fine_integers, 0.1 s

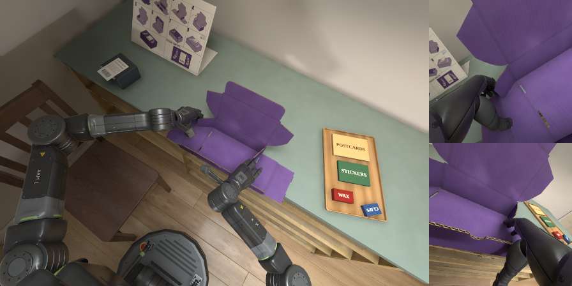R 574 -57 805, 19 6 -98, 95 -26 17, 96, tips -4 -21 116, 23 121 117, 4 123 121, -18 106 121, -30 124 84. L 638 195 838, 5 -14 -99, -100 -1 -5, 67, tips 15 -6 124, 21 -88 125, 4 -87 125, -12 -88 122, -28 -90 109. Base. Camera 319 -62 1602, 37 18 -91, 54 -84 5
57385,-5671,80477,24243,18645,2958,9600,-368,-2064,11640,2299,12147,11666,420,12275,12148,-1769,10635,12128,-3041,12421,8444,63842,19539,83758,21776,-21693,2128,6661,1482,-607,12434,2061,-8799,12530,381,-8736,12532,-1242,-8785,12151,-2754,-8982,10902,0,0,0

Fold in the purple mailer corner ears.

57346,-5694,79834,24476,18802,2823,9600,-499,-2285,11399,2309,12110,11629,520,12375,12048,-1751,10013,12256,-3109,12466,8376,62379,17967,83609,22098,-21631,1592,6600,1516,-600,12434,2078,-8741,12606,378,-8769,12542,-1246,-8809,12152,-2766,-8997,10910,5,-8,-4
